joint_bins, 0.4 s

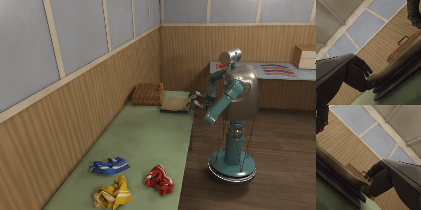R joints 61 46 -115 125 -59 -98 111, 458 -175 64, 85 0 -52, 52 0 85, 22, tips 15 28 124, 21 66 125, 4 66 125. L joints 49 23 -100 114 -60 -98 94, 458 44 64, 85 0 -53, -53 1 -85, 22, tips 15 -29 124, 21 -65 125, 4 -65 125. Torso joints 254. Base. Camera 292 2035 1040, 20 -88 -43, -98 -21 -3

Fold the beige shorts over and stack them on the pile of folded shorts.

129 132 134 159 153 125 106 58 128 128 128 128 128 128 128 128 128 125 135 148 170 175 120 97 57 128 128 128 128 128 128 128 128 128 128 128 128 128
